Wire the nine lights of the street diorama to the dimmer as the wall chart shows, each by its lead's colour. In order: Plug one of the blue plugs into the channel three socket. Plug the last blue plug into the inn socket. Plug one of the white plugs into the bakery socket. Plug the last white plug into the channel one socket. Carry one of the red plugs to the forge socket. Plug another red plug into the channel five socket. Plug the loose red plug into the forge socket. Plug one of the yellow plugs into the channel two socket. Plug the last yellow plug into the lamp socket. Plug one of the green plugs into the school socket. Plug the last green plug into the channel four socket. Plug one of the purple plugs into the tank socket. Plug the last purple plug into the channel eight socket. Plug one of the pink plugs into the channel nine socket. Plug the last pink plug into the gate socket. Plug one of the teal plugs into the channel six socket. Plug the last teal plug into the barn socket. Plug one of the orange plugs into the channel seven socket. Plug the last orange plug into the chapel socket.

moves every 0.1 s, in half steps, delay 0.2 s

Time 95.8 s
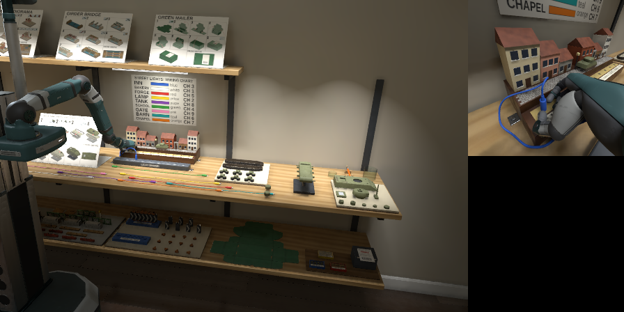C520 R335694785477576561591495541012t518528606i517567607m507543572e305578704

R505426485500502500500i500497500
R501402491i501496499
R495390487
R484394463
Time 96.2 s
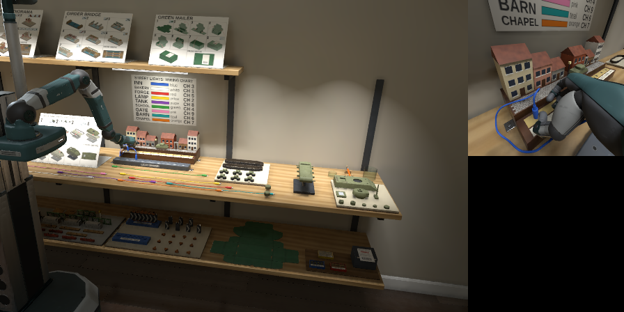C520 R337683781478576561592495539013t517527606i517568608m507544574e304565699

R471410438
R463436424
R460460421500500500500
R466478432
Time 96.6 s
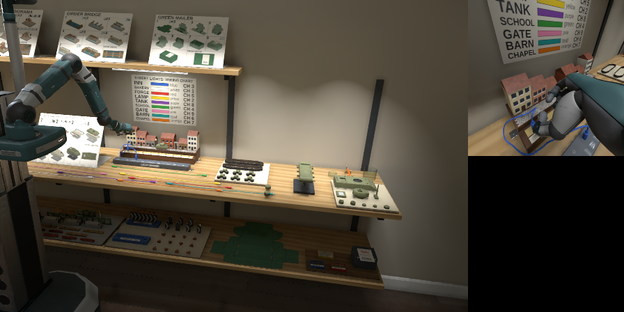C520 R332660770479576561592495538012t517528606i518566607m507544574e299546688

R473486450
R484492474499500503500
R493498492
hold
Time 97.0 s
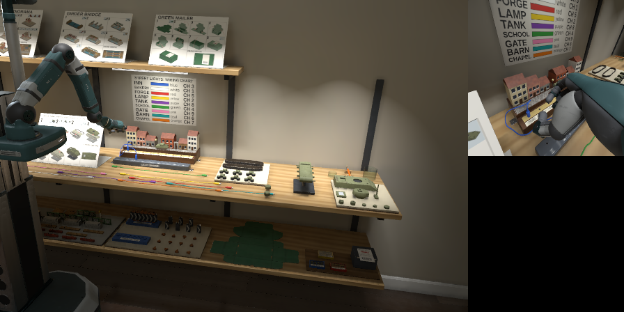C520 R327657759479576561592495538012t517527606i518566607m507544574e296539683

hold
R509504479495498493500
R519510454489496487500
R527516430482494481500
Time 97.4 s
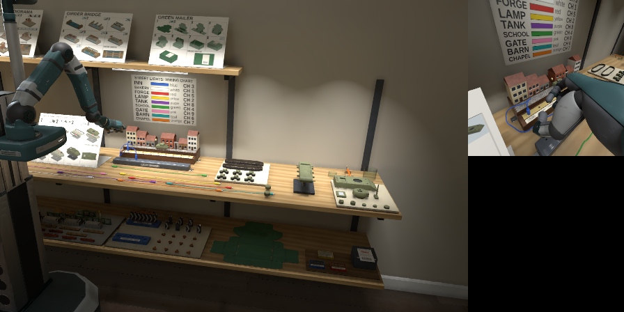C520 R327657758479577561592495538012t517528606i518566607m507544574e296539682

R533522411479492478500
R533528394473490474500
R530530384469488473500
R523528389469488475500
